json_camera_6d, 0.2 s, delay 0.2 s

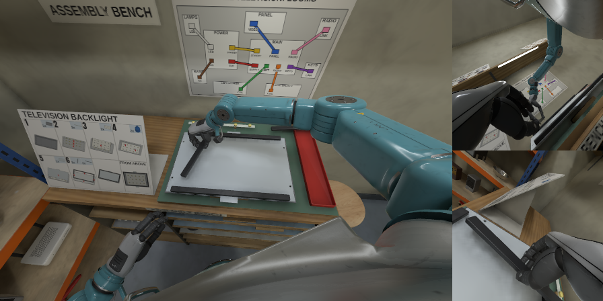R -100 -22 680, 0 62 79, -94 -27 21, 14, tips 16 31 124, 22 60 126, 4 60 126. L -182 207 483, 43 -28 86, -25 88 41, 20, tips 15 -29 124, 21 -64 125, 4 -64 125. Base. Head -20 52. Camera 619, 0 -62 -79
{"right": {"position": [-0.100, -0.022, 0.680], "rotation": [-0.337, 0.739, -0.584, -0.941, -0.266, 0.207], "gripper": 0.014, "thumb": [0.016, 0.031, 0.124], "index": [0.022, 0.060, 0.126], "middle": [0.004, 0.060, 0.126]}, "left": {"position": [-0.182, 0.207, 0.483], "rotation": [0.871, 0.386, -0.304, -0.245, 0.877, 0.412], "gripper": 0.020, "thumb": [0.015, -0.029, 0.124], "index": [0.021, -0.064, 0.125], "middle": [0.004, -0.064, 0.125]}, "base": [0.000, 0.000, 0.000], "head": [-0.348, 0.906]}

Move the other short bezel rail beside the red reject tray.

{"right": {"position": [-0.006, -0.046, 0.699], "rotation": [-0.585, 0.633, -0.507, -0.811, -0.460, 0.362], "gripper": 0.000, "thumb": [0.018, 0.056, 0.114], "index": [0.020, 0.043, 0.118], "middle": [0.004, 0.051, 0.121]}, "left": {"position": [-0.182, 0.207, 0.483], "rotation": [0.871, 0.386, -0.304, -0.245, 0.878, 0.412], "gripper": 0.020, "thumb": [0.015, -0.029, 0.125], "index": [0.021, -0.064, 0.125], "middle": [0.004, -0.064, 0.126]}, "base": [0.000, 0.000, 0.000], "head": [-0.346, 0.906]}
